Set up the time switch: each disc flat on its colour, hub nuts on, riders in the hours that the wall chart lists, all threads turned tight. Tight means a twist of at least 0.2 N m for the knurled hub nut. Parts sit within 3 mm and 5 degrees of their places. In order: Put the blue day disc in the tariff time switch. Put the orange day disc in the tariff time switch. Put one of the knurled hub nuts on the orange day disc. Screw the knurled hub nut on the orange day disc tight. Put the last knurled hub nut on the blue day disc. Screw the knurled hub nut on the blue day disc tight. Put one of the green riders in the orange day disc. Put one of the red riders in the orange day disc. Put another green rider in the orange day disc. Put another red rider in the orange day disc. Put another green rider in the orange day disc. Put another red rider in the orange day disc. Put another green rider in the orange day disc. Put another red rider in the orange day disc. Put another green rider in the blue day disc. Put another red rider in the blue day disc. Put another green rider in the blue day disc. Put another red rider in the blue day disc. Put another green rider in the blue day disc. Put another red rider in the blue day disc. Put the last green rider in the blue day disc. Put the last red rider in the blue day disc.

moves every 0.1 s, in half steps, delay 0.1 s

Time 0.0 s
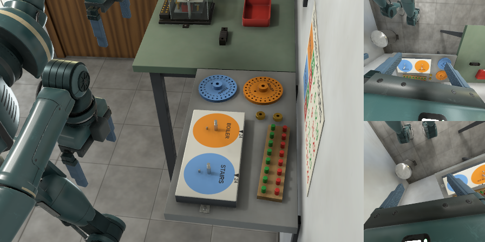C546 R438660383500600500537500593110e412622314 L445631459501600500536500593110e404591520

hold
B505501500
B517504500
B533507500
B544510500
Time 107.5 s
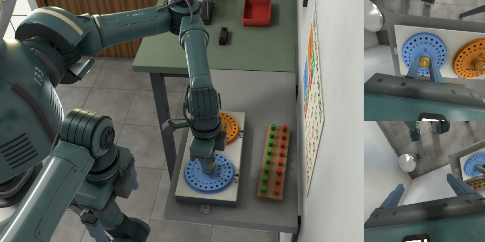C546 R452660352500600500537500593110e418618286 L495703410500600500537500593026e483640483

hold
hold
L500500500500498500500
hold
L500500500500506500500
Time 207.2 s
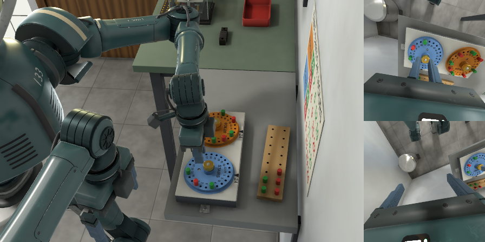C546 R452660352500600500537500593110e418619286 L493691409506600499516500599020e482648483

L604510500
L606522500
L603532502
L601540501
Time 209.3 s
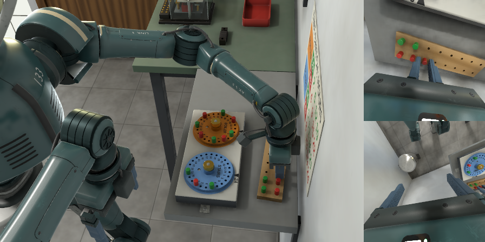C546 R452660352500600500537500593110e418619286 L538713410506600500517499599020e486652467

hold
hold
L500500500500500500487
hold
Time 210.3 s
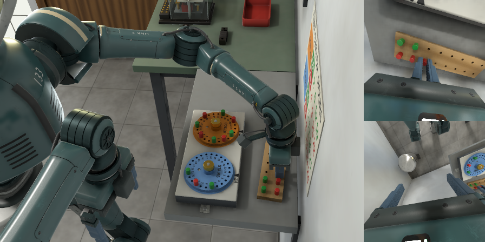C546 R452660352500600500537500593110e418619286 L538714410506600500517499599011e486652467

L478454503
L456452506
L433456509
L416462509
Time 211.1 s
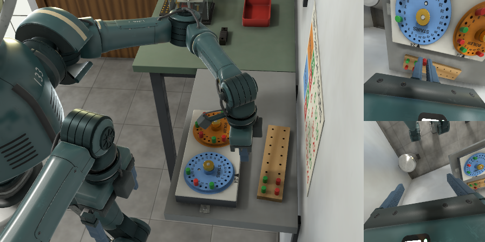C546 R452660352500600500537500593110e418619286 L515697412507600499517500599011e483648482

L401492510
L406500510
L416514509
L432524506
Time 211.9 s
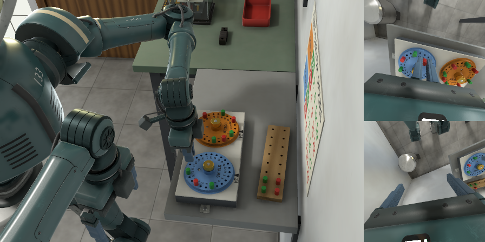C546 R452660352500600500537500593110e418619286 L483701415506600499516500599011e478651490

hold
hold
hold
L500502500
L500504500
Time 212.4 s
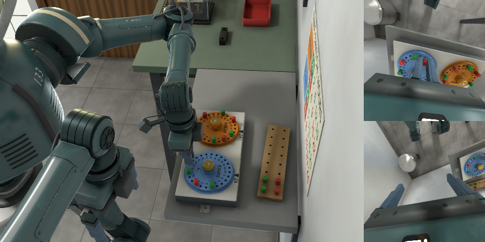C546 R452660352500600500537500593110e418619286 L483703415506600499517500599011e478652490

L499508502
L499510502
L500510500
L500510500
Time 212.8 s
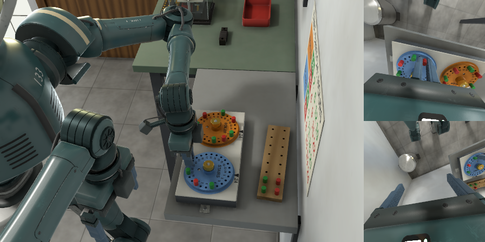C546 R452660352500600500537500593110e418619286 L483705415506600499517500599011e477652491

L500512500
L500512500
hold
hold
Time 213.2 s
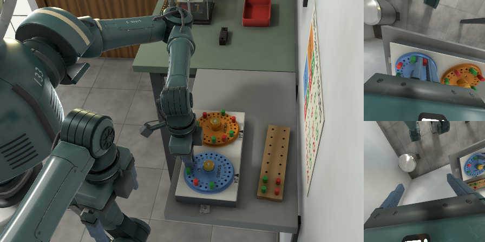C546 R452660352500600500537500593110e418619286 L483707415506600499517500599011e477653491

L500502500500500500510
L500502500500500500506
L500500500
L500488500
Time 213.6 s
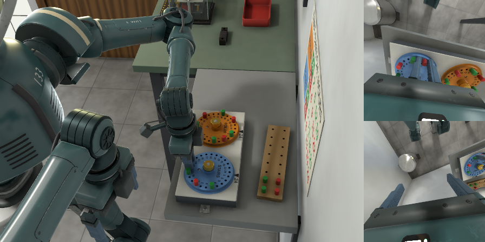C546 R452660352500600500537500593110e418619286 L483707415506600499517500599017e477653491

L501472498500500500503
L510454497
L521440495
L544444490
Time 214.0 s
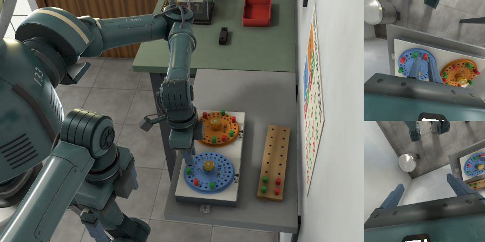C546 R452660352500600500537500593110e418619286 L485697415506600499516500599020e479650490

L567458483
L584478478
L590494478
L590508478
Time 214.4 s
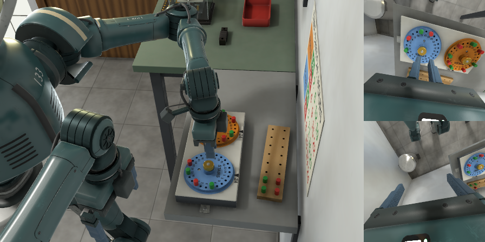C546 R452660352500600500537500593110e418619286 L502692411505600499517500599020e482647483

L590518478
L588530478
L583540480
L569546484
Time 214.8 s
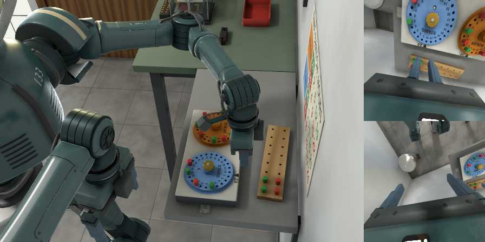C546 R452660352500600500537500593110e418619286 L521697406505600499517500599020e485648474

L553550487
L534546493
L516538497
L504524499
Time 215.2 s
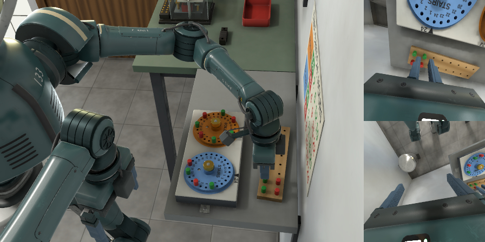C546 R452660352500600500537500593110e418619286 L529707404505600499517500599020e486651468

L502514501
L500508500
hold
L500500500
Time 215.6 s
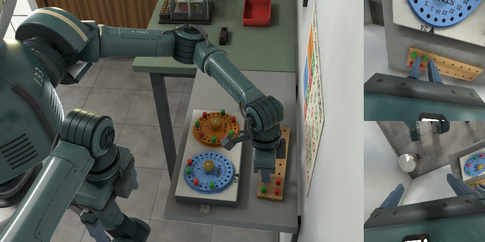C546 R452660352500600500537500593110e418619286 L529709404506600499517500599020e486652468

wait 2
L499508502
L499520502
L499522502
L500516500
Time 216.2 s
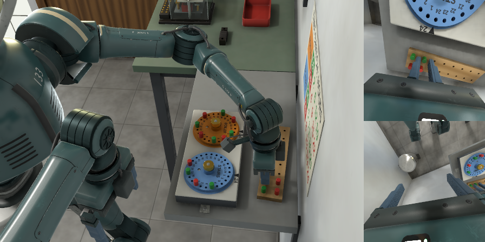C546 R452660352500600500537500593110e418619286 L529712405506600499517500599020e486654468

L498510499
L498506499
hold
hold
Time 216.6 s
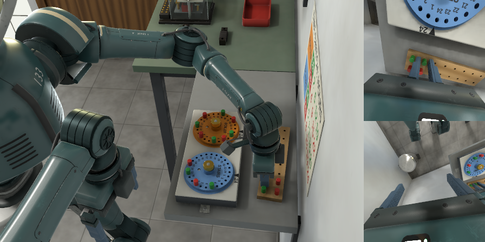C546 R452660352500600500537500593110e418619286 L529714405506600499517500599020e485654468

L500500500500500500487
hold
hold
hold
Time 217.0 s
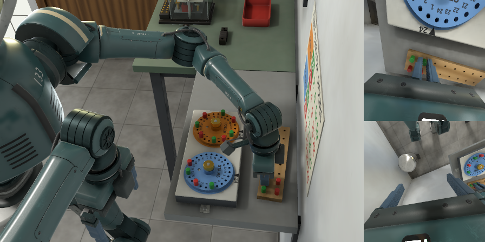C546 R452660352500600500537500593110e418619286 L529714405506600499517500599011e485654468

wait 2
L500482500
L497464501
L475454512
L450450523
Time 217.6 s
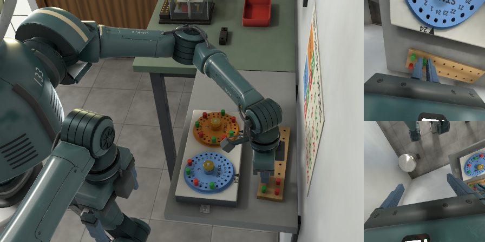C546 R452660352500600500537500593110e418619286 L529710405506600499517500599011e486653469

L427456534
L409466543
L400478546
L401486546
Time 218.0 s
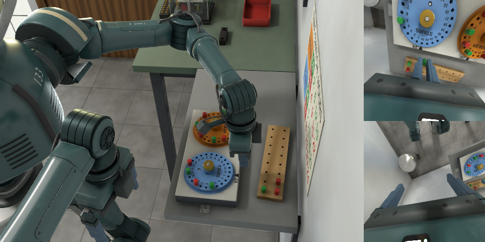C546 R452660352500600500537500593110e418619286 L514700411507600499517500599011e483649481

L412496541
L422506535
L445514523
L468520514
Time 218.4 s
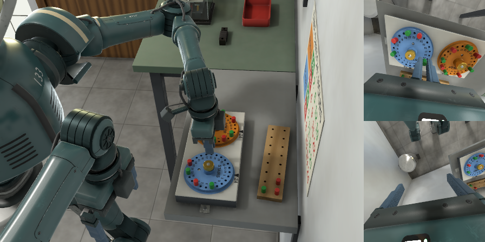C546 R452660352500600500537500593110e418619286 L493699421507600499517500599011e475649495

L487520506
L497514501
L500506500
hold
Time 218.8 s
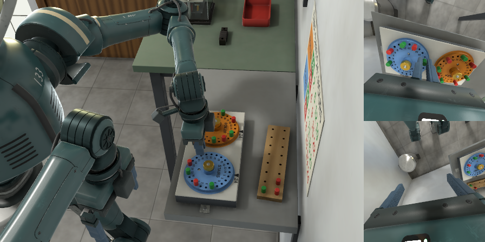C546 R452660352500600500537500593110e418619286 L490702422506600499517500599011e475650496

hold
L500502500
L499504502
L499508502
L500510500
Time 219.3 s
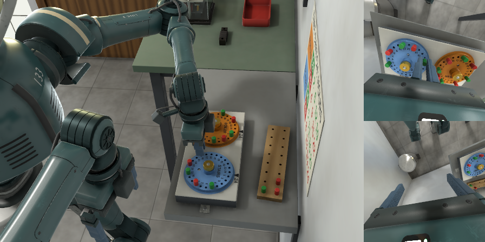C546 R452660352500600500537500593110e418619286 L490703422506600499517500599011e474650496

L500510500
L500510500
L500512500
L498512499
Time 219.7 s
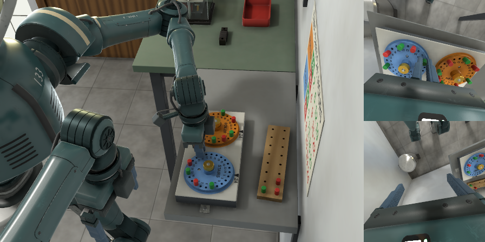C546 R452660352500600500537500593110e418619286 L490706422506600499517500599011e474651496

hold
L500502500
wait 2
L500504500500500500510
L500504500500500500506
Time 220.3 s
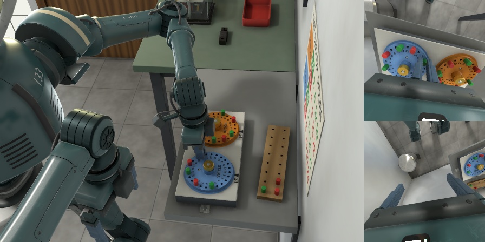C546 R452660352500600500537500593110e418619286 L490706422506600499517500599012e474651496

hold
hold
L500492500
L500478500e504484499
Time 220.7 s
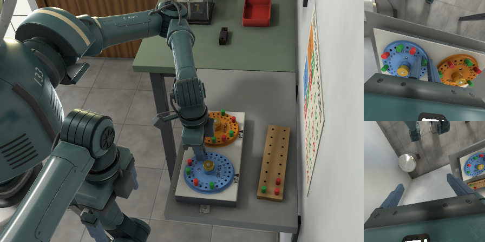C546 R452660352500600500537500593110e418619286 L490707422506600499517500599017e474651496

L505462498500500500503
L515446493
L532444486
L557456475
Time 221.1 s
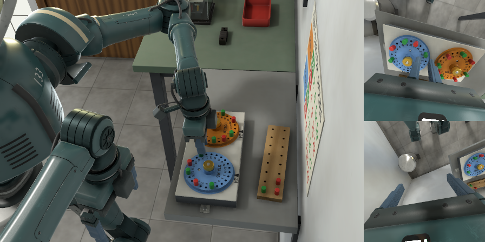C546 R452660352500600500537500593110e418619286 L492697421506600499517500599020e475648496

L577472467
L587490462
L587506462
L586516464
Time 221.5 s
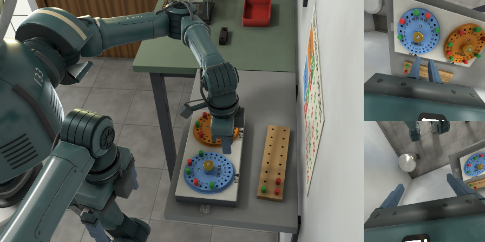C546 R452660352500600500537500593110e418619286 L509693414505600499517500599020e481646486

L586524464
L583532463
L577540467
L564544473
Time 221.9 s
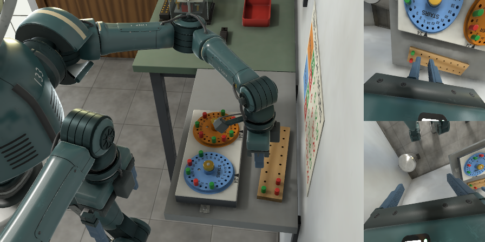C546 R452660352500600499537500593110e418619286 L529699405505600499517500599020e487648469

L547542480
L529538489
L515530494
L505520498
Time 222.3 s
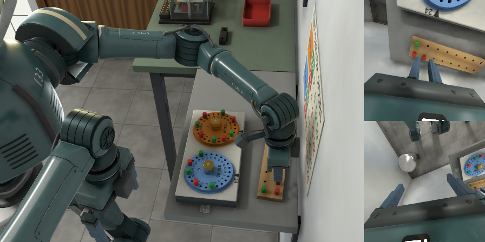C546 R452660352500600500537500593110e418619286 L536707403505600499517500599020e487650462

L501510498
L500504500
hold
hold
L499512502
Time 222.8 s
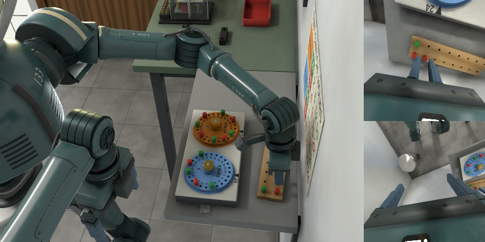C546 R452660352500600500537500593110e418619286 L537709402506600499517500599020e487651462

L499522502
L501522503
L502514501
L500510500
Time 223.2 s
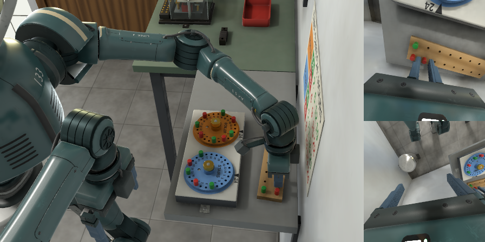C546 R452660352500600500537500593110e418619286 L537712403506600499517500599020e487652462

hold
hold
L500500500500500500487
hold
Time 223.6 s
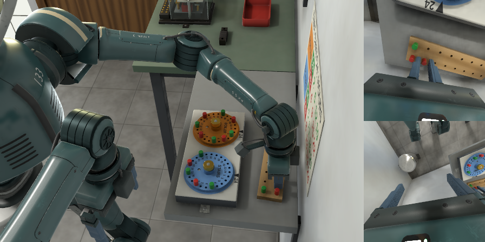C546 R452660352500600500537500593110e418619286 L537714403506600499517500599020e487653462

hold
hold
hold
hold
L500484500
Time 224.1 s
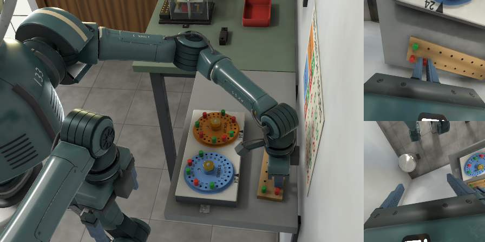C546 R452660352500600500537500593110e418619286 L537714403506600499517500599011e487653462

L496466501
L475456512
L448456527
L427462538
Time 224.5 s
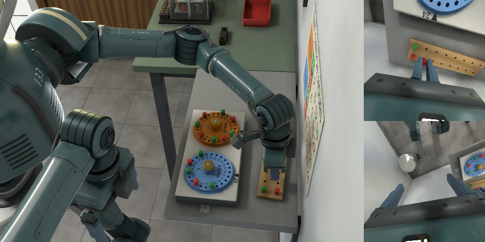C546 R452660352500600500537500593110e418619286 L531705405507600499517500599011e486650469

L414468547
L409476549
L410482547
L417492543
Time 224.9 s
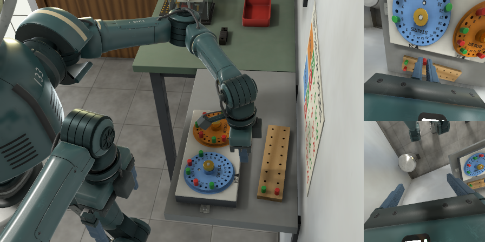C546 R452660352500600500537500593110e418619286 L512699415507600499517500599011e481648486

L427502538
L448512527
L469518515
L487518506
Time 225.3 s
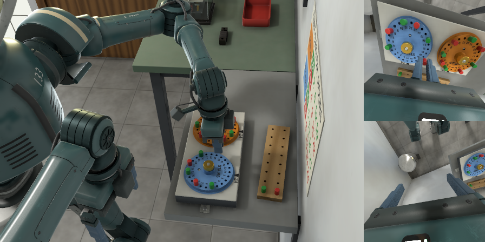C546 R452660352500600500537500593110e418619286 L501700421507600499517500599011e477648493

L497512501
hold
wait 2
L500502500
L500504500
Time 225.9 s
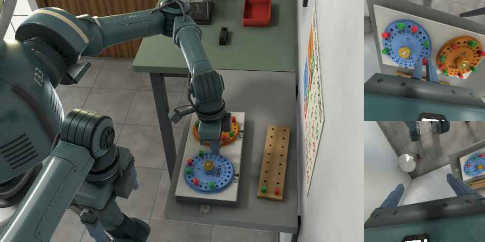C546 R452660352500600500537500593110e418619286 L500702422506600499517500599011e476649494

L502508501
L502510501
L500512500
L500512500
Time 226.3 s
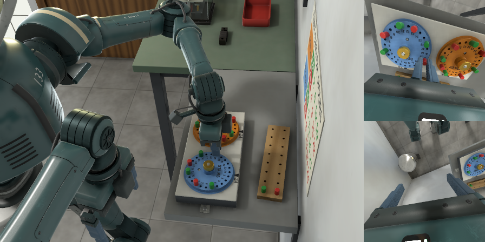C546 R452660352500600500537500593110e418619286 L500704422506600499517500599011e476650494

L500510500
L500510500
hold
hold
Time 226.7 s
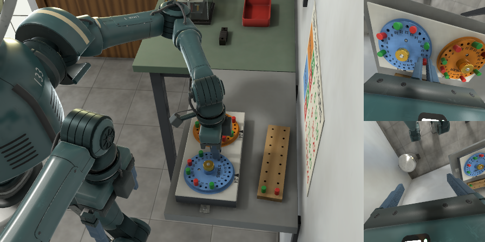C546 R452660352500600500537500593110e418619286 L500706422506600499517500599011e476650494

L500502500500500500510
L500502500500500500506
hold
L500488500
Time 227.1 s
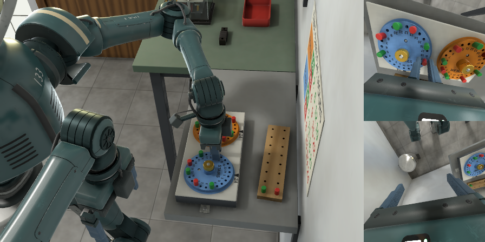C546 R452660352500600500537500593110e418619286 L500707422506600499517500599017e476650494

L500472500500500500503
L506454496
L513442487
L531448471
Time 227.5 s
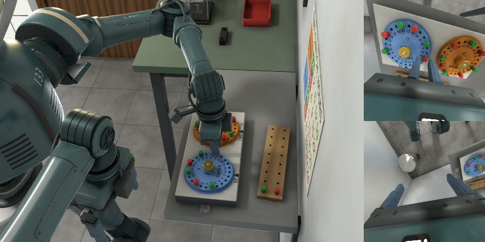C546 R452660352500600500537500593110e418619286 L501701421506600499517500599020e477649494

L552462452
L563486441
L565508440
L563528441
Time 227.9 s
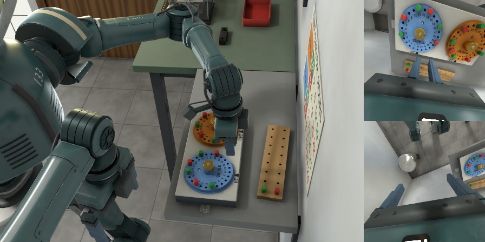C546 R452660352500600500537500593110e418619286 L511693412506600499517500599020e483647483

L562540443
L552546452
L540548465
L526544479
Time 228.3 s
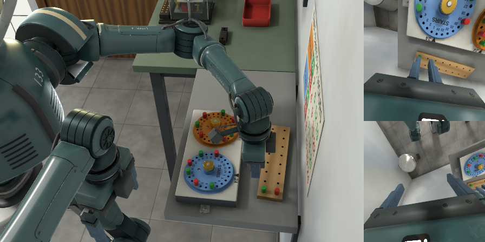C546 R452660352500600500537500593110e418619286 L523700400505600499517500599020e487649467

L512536489
L506526496
L503516499
hold
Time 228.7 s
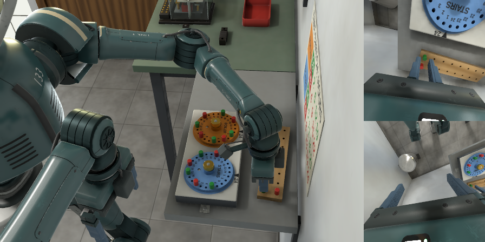C546 R452660352500600500537500593110e418619286 L527708397506600499517500599020e487652462

hold
hold
L499512502
L497522503
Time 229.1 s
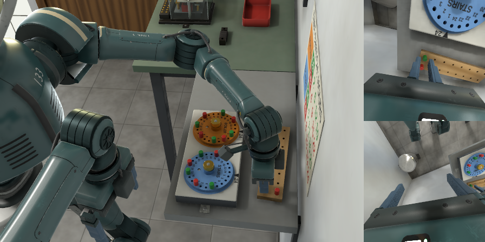C546 R452660352500600500537500593110e418619286 L527709397506600499517500599020e487652462

L499522502
L500514500
L500508500
L500504500
